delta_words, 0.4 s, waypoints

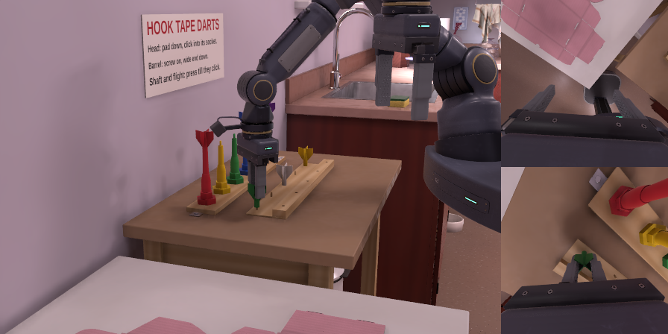R 12 379 1222, 0 100 0, -42 0 91, 21. L 207 127 814, 0 100 0, -18 0 98, 110. Camera 1266, 0 26 97, 100 0 0

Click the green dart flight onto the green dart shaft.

R left 7 up 54 away 22 tipaway 0 close 21 L right 0
